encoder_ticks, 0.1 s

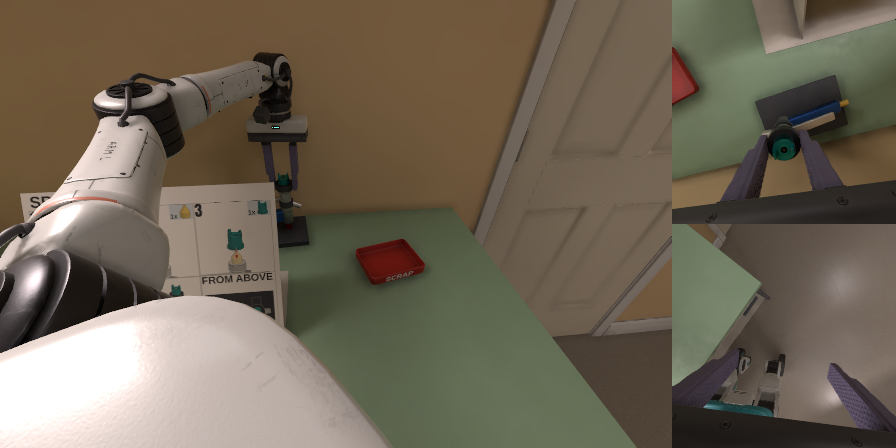R joints 136 35 -106 95 -52 98 -122, 410 -160 340, 0 0 -100, 0 -100 0, 128. L joints 120 75 -120 50 -84 94 -152, 394 691 157, 0 0 -100, -82 58 0, 43. Torso joints 392. Base. Head 55 36. Camera 120 72 517, 46 66 -59, 82 -57 0
3594,2443,839,3129,1454,3165,657,128,3411,2907,680,2620,1093,3115,314,43,392,0,0,2048,2674,2458

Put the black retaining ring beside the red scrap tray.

3595,2443,839,3130,1454,3165,657,128,3403,2912,697,2621,1090,3117,608,34,392,0,0,2048,2673,2458
